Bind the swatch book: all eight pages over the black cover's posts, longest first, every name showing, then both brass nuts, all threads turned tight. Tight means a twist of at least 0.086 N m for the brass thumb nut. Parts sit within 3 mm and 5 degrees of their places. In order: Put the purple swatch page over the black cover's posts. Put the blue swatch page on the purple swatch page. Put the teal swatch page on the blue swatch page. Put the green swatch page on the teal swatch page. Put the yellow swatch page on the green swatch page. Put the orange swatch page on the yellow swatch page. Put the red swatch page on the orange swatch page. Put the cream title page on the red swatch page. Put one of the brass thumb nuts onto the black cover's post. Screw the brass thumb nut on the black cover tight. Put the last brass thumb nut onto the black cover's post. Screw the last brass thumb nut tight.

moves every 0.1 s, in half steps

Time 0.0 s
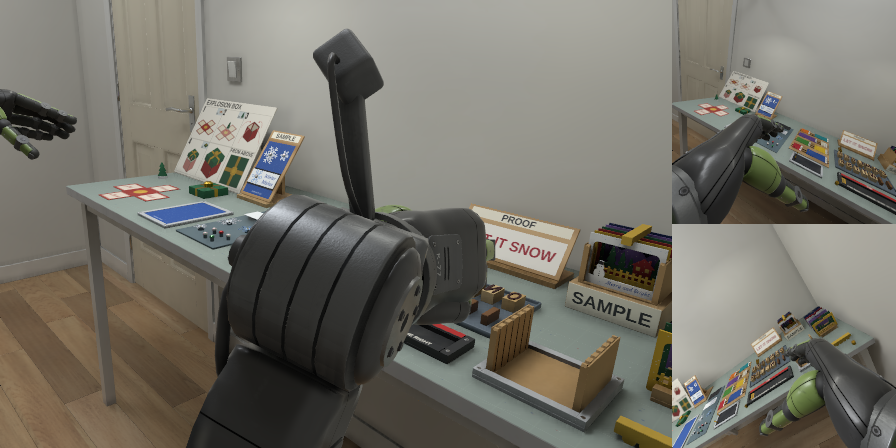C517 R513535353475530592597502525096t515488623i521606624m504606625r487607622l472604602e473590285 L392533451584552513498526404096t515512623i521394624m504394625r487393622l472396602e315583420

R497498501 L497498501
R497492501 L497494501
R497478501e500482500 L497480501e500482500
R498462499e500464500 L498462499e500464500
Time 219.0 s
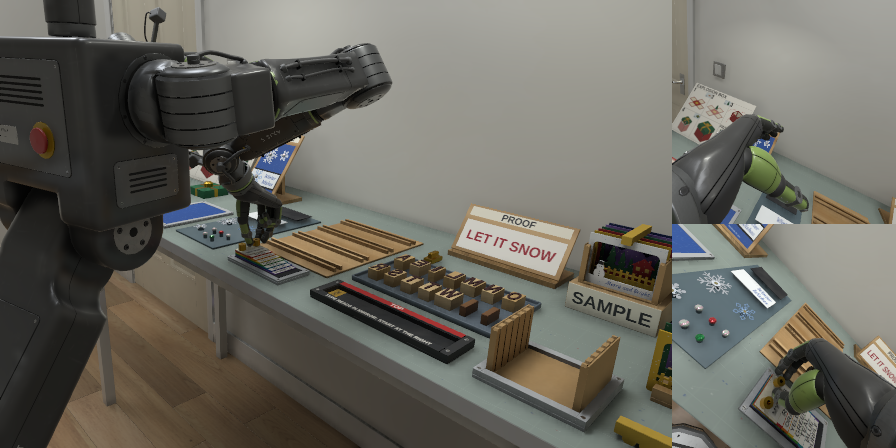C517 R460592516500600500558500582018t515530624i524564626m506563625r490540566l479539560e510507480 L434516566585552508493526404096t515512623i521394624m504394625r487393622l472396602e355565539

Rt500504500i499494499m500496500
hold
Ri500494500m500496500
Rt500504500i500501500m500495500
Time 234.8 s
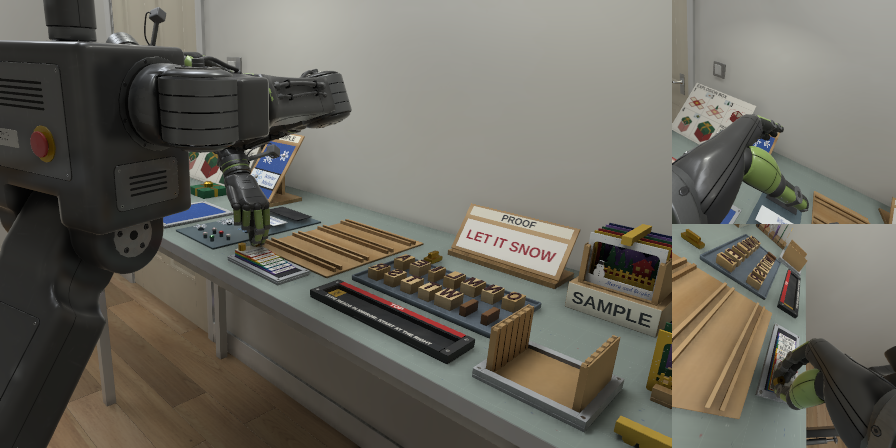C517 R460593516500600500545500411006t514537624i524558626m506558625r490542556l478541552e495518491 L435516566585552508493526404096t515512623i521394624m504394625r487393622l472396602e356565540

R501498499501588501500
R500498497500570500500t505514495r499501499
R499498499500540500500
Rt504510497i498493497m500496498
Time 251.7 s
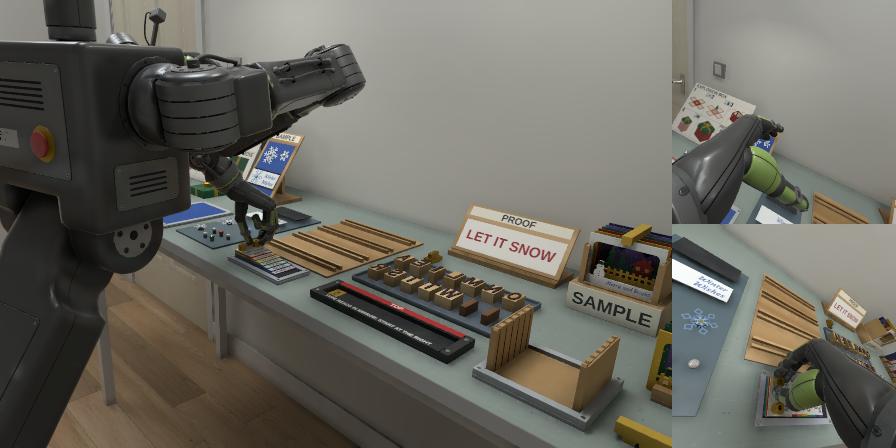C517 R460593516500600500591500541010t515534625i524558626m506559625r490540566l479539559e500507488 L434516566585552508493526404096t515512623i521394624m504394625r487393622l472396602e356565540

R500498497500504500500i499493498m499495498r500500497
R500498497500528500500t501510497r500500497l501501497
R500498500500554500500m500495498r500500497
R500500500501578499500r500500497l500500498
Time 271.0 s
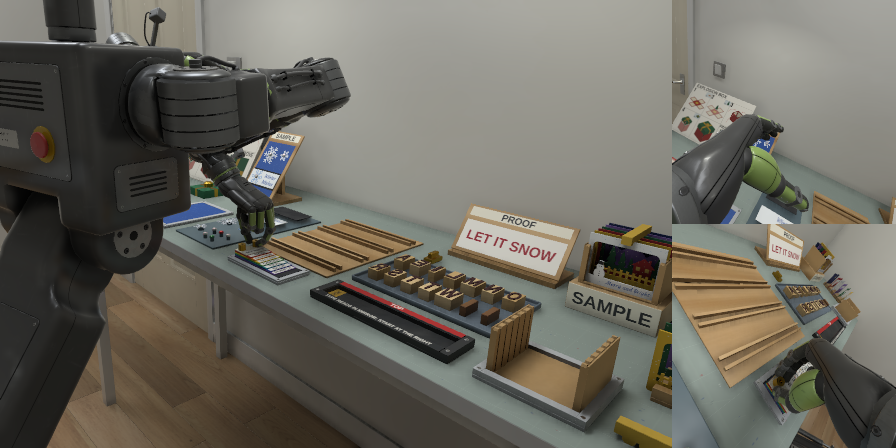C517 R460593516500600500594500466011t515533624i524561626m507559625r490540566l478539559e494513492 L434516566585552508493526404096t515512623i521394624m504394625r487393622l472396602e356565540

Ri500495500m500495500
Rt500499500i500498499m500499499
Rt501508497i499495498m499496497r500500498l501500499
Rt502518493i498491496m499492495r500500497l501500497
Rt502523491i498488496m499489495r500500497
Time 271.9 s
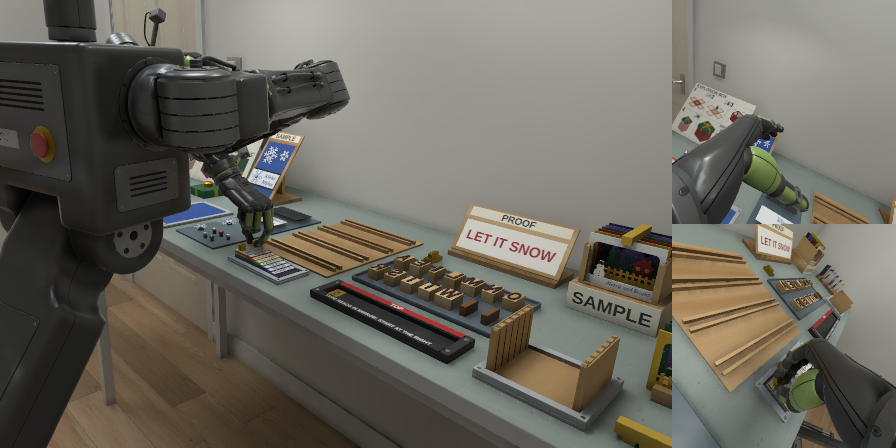C517 R460593516500600500591500458006t514536623i525557625m506556625r490540562l479539555e493514492 L434516566585552508493526404096t515512623i521394624m504394625r487393622l472396602e356565540

R500500497500534500500r500500497l500500498
R500500497501536501500
R500500497501534501500t506520492i497489495r500501498l500501498
R500498497500534500500
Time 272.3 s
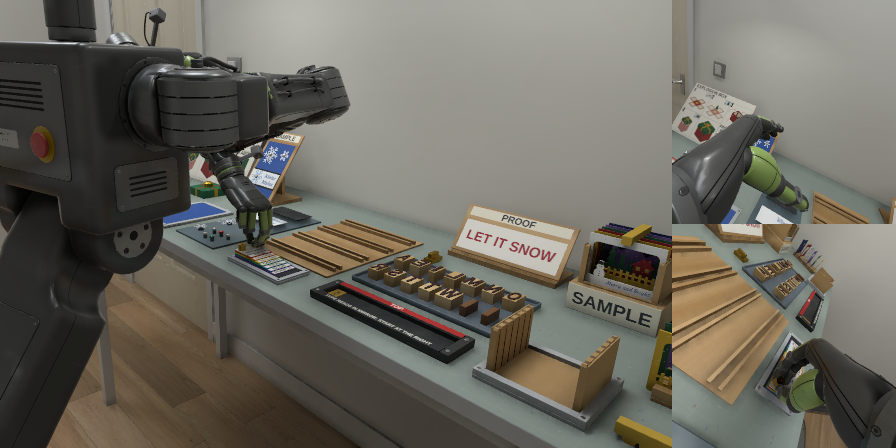C517 R460593516500600500575500434005t512537623i525557625m506555625r491540558l479540553e494516492 L434516566585552508493526404096t515512623i521394624m504394625r487393622l472396602e356565540

R500498497500534500500
R501498499500534500500t508517494m500493496r499501499l500501499
R501498499501530499500t509519492i496488495m500491495
R500498497503522500500r499501499l500501499
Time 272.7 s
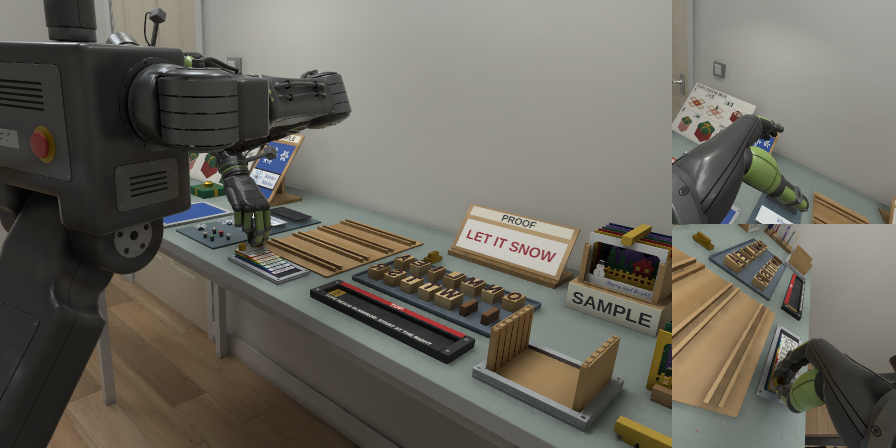C517 R460593516501600500557499418005t511537623i525557625m506555625r490541557l478541551e494518491 L434516566585552508493526404096t515512623i521394624m504394625r487393622l472396602e356565540

R500498497501512501500r500502499
Rt510520492
R499498499500502500500
hold
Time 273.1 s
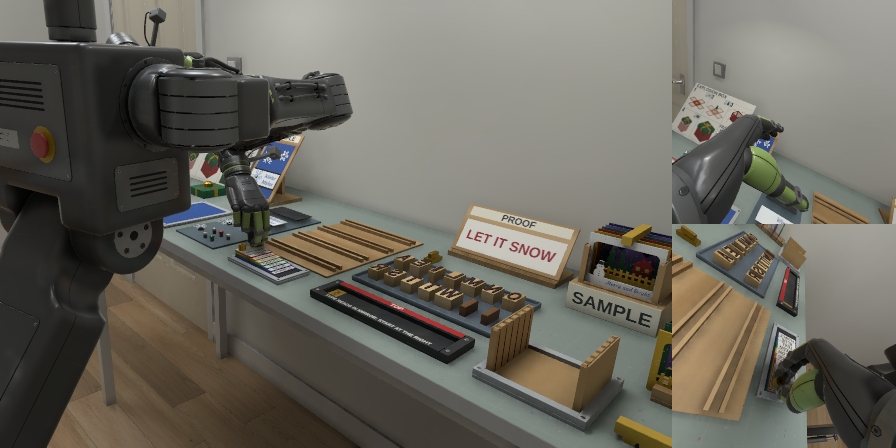C517 R460593516500600500552500415005t512536623i524557625m507555625r490543556l478542551e495519491 L434516566585552508493526404096t515512623i521394624m504394625r487393622l472396602e356565540

Rt508515495i498491497m499493497
Rt503505499i499497499m500497499
Rt500499500i500501500m500501500
Rt500497500i500503500m500503500
Rt500495500i500504500m500504500
hold
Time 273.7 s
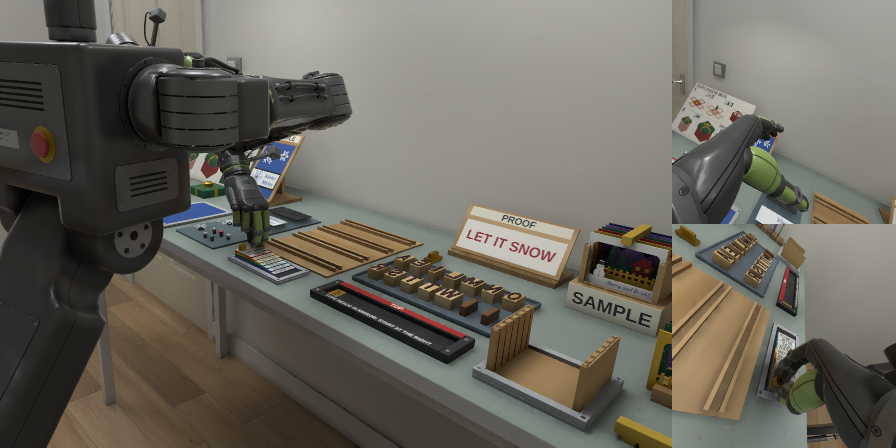C517 R460593516500600500552500415012t511533623i524561625m506559625r490543556l478542551e495519491 L434516566585552508493526404096t515512623i521394624m504394625r487393622l472396602e356565540

Rt500498500i500502500m500502500
hold
Rm500502500
Rt502499501m500503500r500499502l500499501
Rm500503500r500498506l500498505
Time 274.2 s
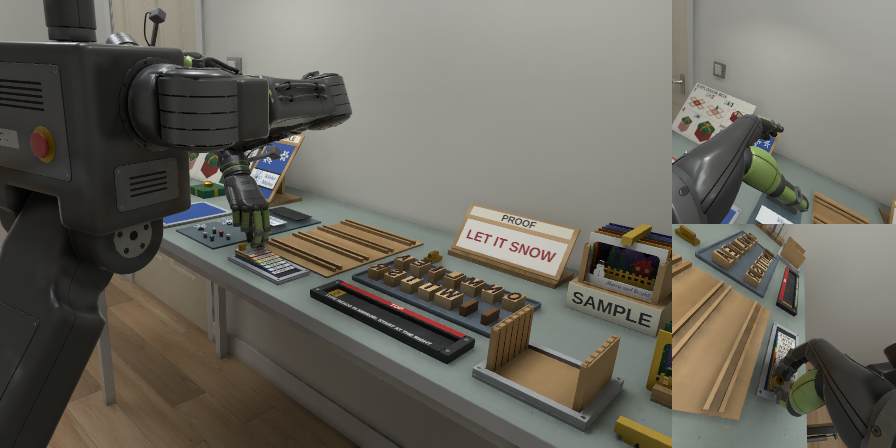C517 R460593516500600500552500415017t512531623i524563625m507562625r490542556l478541551e495519491 L434516566585552508493526404096t515512623i521394624m504394625r487393622l472396602e356565540

Rt503499501i499501500r500499505l500498504
Rr500499503l501499506
R503496497t501494500i500506500m500506500r500498503
R503486497t501482500i500518500m500518500r500498503l501500504
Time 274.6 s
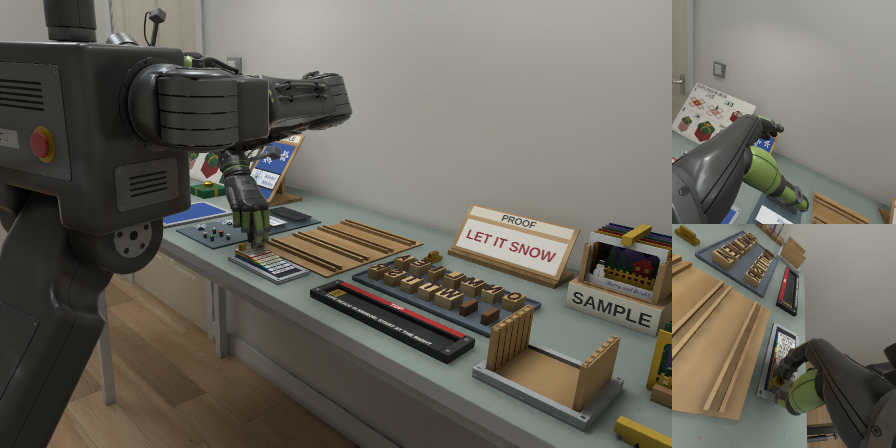C517 R460593516500600500552500415021t515529624i524565625m507565625r490540562l479539557e495519491 L434516566585552508493526404096t515512623i521394624m504394625r487393622l472396602e356565540

R501472496t500480500i500519500m500519500r500499503l500500502
R508454489
R518442479r500501501e520446486
R538440459r500501501e538434470
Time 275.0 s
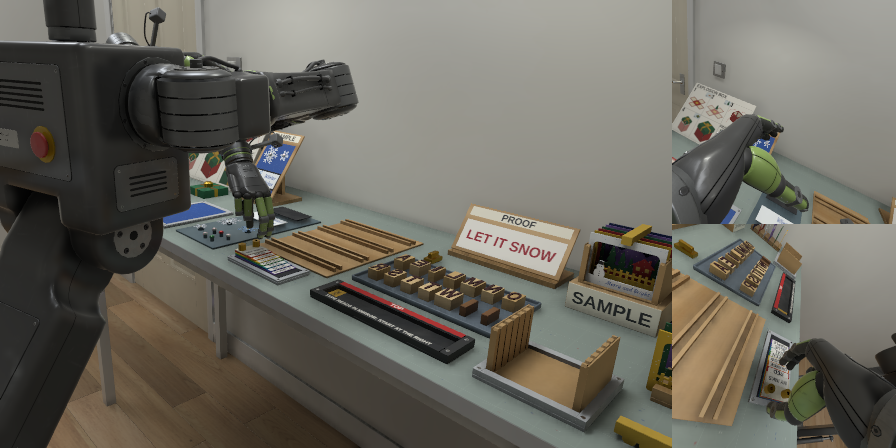C517 R462585514500600500552500415059t514510624i524584625m507584625r490539565l478539559e498512489 L434516566585552508493526404096t515512623i521394624m504394625r487393622l472396602e356565540

R553444440r500501501e559444452
R562448432e560442442
R562448432e551432437
R560446433e548438432
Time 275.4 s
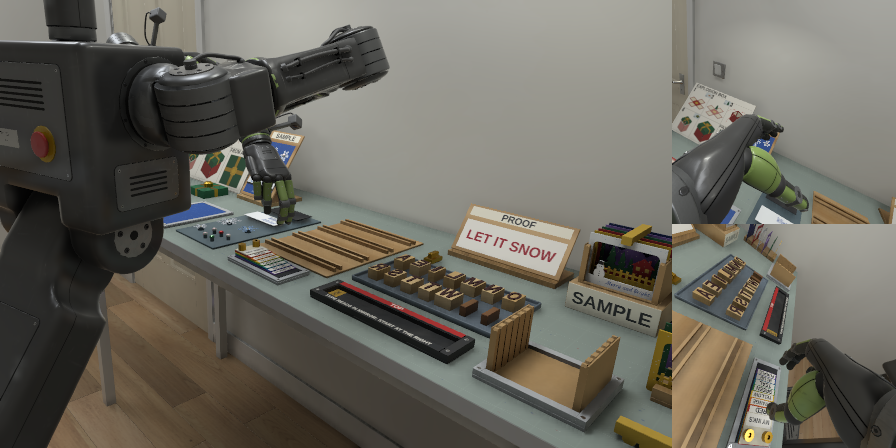C517 R474573501500600501552501415060t514509624i524584625m507584625r490540566l478539559e510498477 L435516566585552508493526404096t515512623i521394624m504394625r487393622l472396602e356565540

R559446435e542438426
R552452442e534446429
R544460450e528464438
R534470463
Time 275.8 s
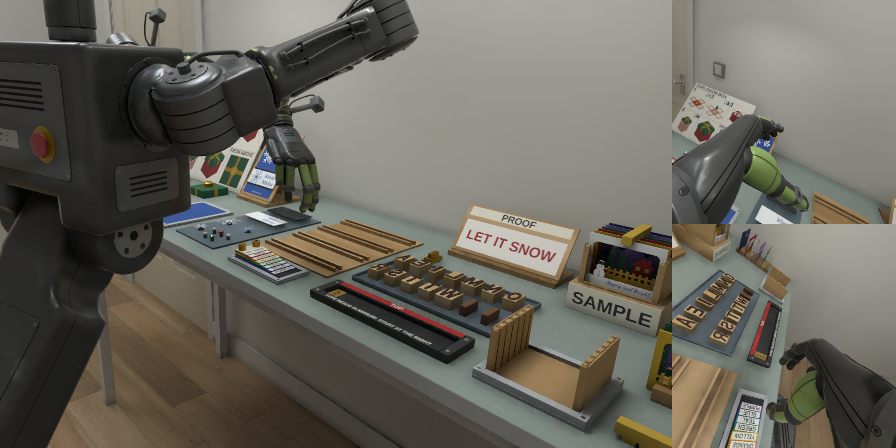C517 R485563488500600501552501415060t514509624i524584625m507584625r490540566l478539559e518487462 L435516566585552508493526404096t515512623i521394624m504394625r487393622l472396602e356565540

R523480477
R511488489
hold
hold
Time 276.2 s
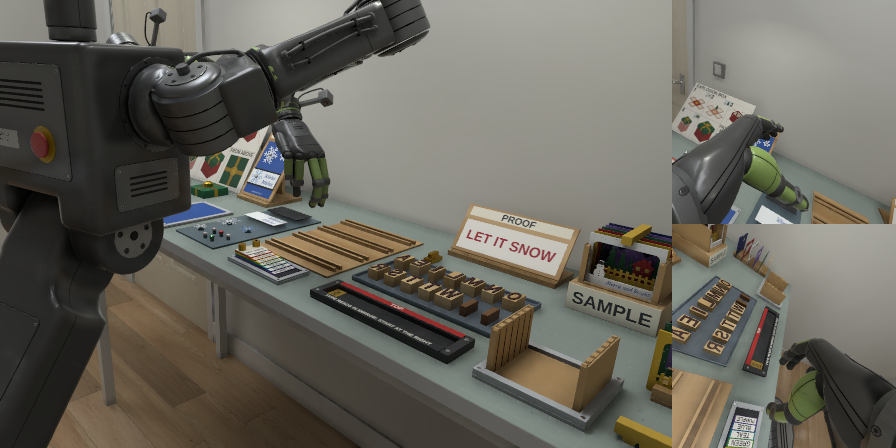C517 R489560485500600500552500415060t514509624i524584625m507584625r490540566l478539559e520485457 L435516566585552508493526404096t515512623i521394624m504394625r487393622l472396602e356565540

hold
hold
hold
hold
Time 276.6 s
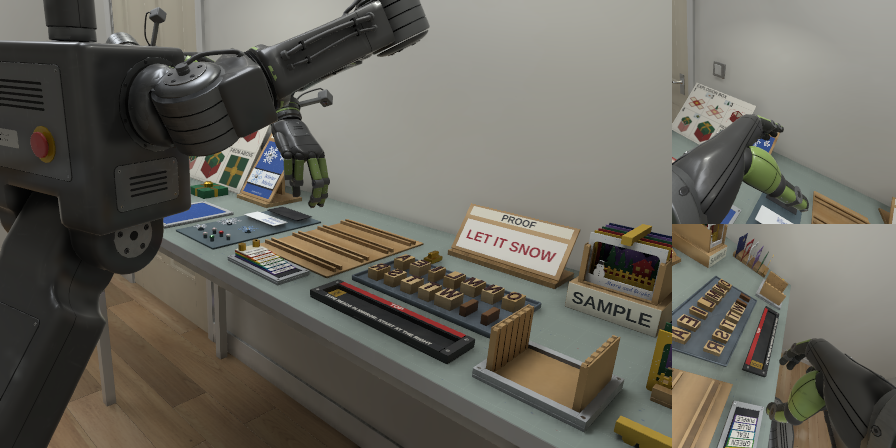C517 R489560485500600500552500415060t514509624i524584625m507584625r490540566l478539559e520485457 L435516566585552508493526404096t515512623i521394624m504394625r487393622l472396602e356565540

hold
hold
hold
hold
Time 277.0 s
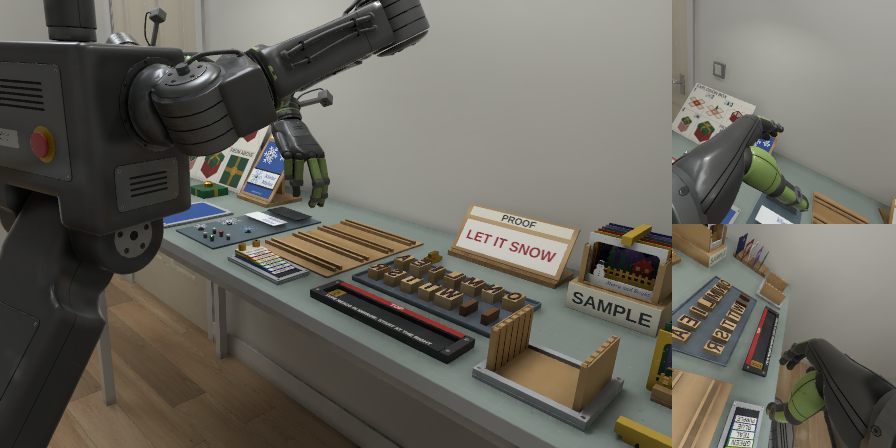C517 R489560485500600500552500415060t514509624i524584625m507584625r490540566l478539559e520485457 L435516566585552508493526404096t515512623i521394624m504394625r487393622l472396602e356565540

done
